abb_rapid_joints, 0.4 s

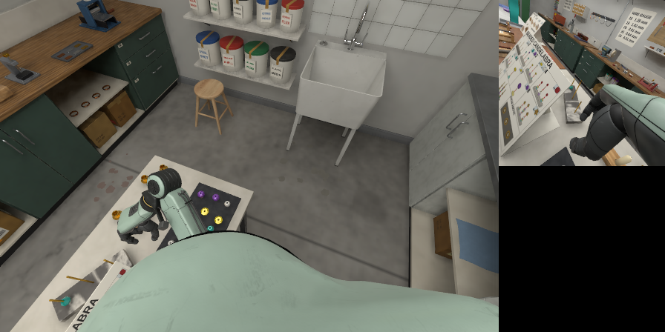R joints -15 5 114 42 -107 -47, 411 237 214, -18 6 -98, 13 99 4, 24, tips 19 26 149, 20 86 150, 8 52 89, -14 49 80. Torso joints 841. Base. Camera 97 -23 953, 53 -18 -83, -32 -95 0
MoveAbsJ [-14.6,4.9,114.3,42.2,-106.6,-47.3], vmax, fine, tool0;
g_MoveTo 23.9;
Set_thumb [19.3,26.3,148.5];
Set_index [19.9,86.3,149.9];
Set_middle [8.2,52.4,89.3];
Set_ring [-13.5,48.5,79.6];
Set_torso [840.6];
Set_base [0.0,0.0,0.0];

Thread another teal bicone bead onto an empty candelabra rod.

MoveAbsJ [-0.3,1.0,112.2,42.4,-105.9,-54.4], vmax, fine, tool0;
Set_thumb [19.4,26.3,148.5];
Set_index [19.8,85.9,149.9];
Set_middle [7.9,53.0,89.0];
Set_ring [-13.5,48.6,79.1];
Set_base [0.3,0.0,0.0];
